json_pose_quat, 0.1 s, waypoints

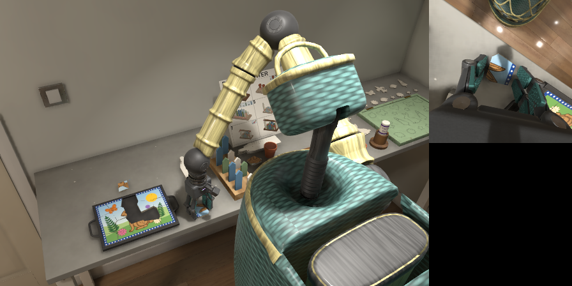R 468 79 25, 0 -1 -100, -20 98 -1, 63. Base. Camera -345 460 1057, 68 -37 -63, -49 -87 -1
{"arm": {"position": [0.468, 0.079, 0.025], "rotation": [0.001, -0.099, 0.995, -0.003], "gripper": 0.063}, "base": [0.000, 0.000, 0.000]}

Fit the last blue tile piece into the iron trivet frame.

{"arm": {"position": [0.467, 0.079, 0.021], "rotation": [0.001, -0.099, 0.995, -0.004]}}
